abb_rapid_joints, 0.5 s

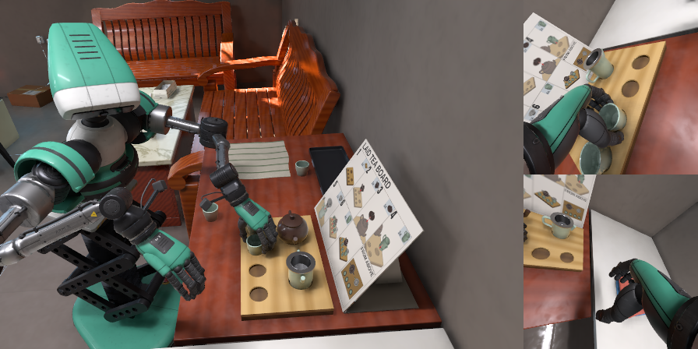R joints 67 87 -35 117 74 -78 43, 513 -380 183, 0 5 -100, 97 -22 -1, 74, tips 15 2 125, 21 91 126, 4 91 125, -12 92 121, -27 93 108. L joints 92 8 -80 80 48 -71 49, 602 -113 49, 1 2 -100, -92 39 -1, 59, tips 15 -10 124, 21 -83 126, 4 -84 125, -12 -84 122, -27 -83 109. Torso joints 152. Base. Camera 833 -862 803, -22 81 -55, 97 23 -4
T_ROB_R: MoveAbsJ [67.5,86.6,-34.8,116.7,73.9,-78.3,42.9], vmax, fine, tool0;
T_ROB_R: g_MoveTo 73.8;
T_ROB_R: Set_thumb [15.0,2.3,124.7];
T_ROB_R: Set_index [20.9,91.0,125.8];
T_ROB_R: Set_middle [4.0,91.3,125.3];
T_ROB_R: Set_ring [-12.2,91.7,121.3];
T_ROB_R: Set_little [-27.2,93.1,107.8];
T_ROB_L: MoveAbsJ [91.7,8.4,-80.0,79.8,47.6,-70.9,49.5], vmax, fine, tool0;
T_ROB_L: g_MoveTo 58.8;
T_ROB_L: Set_thumb [14.9,-9.7,124.4];
T_ROB_L: Set_index [21.0,-83.5,125.7];
T_ROB_L: Set_middle [3.8,-83.7,125.2];
T_ROB_L: Set_ring [-12.3,-83.8,122.0];
T_ROB_L: Set_little [-27.1,-83.5,109.2];
Set_torso [151.7];
Set_base [0.0,0.0,0.0];

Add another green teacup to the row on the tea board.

T_ROB_R: MoveAbsJ [67.4,86.6,-34.9,116.7,73.8,-78.2,42.9], vmax, fine, tool0;
T_ROB_R: g_MoveTo 73.4;
T_ROB_R: Set_thumb [15.2,2.0,124.7];
T_ROB_R: Set_index [20.9,90.8,125.8];
T_ROB_R: Set_middle [3.9,91.9,125.3];
T_ROB_R: Set_ring [-12.2,91.5,121.3];
T_ROB_R: Set_little [-27.2,93.1,107.9];
T_ROB_L: MoveAbsJ [95.9,9.6,-77.4,81.5,51.1,-75.6,49.5], vmax, fine, tool0;
T_ROB_L: g_MoveTo 68.2;
T_ROB_L: Set_thumb [14.8,-4.5,124.4];
T_ROB_L: Set_index [21.0,-88.5,125.7];
T_ROB_L: Set_middle [3.8,-88.7,125.2];
T_ROB_L: Set_ring [-12.3,-89.2,121.9];
T_ROB_L: Set_little [-27.2,-89.1,109.2];
Set_base [-0.1,0.0,0.0];
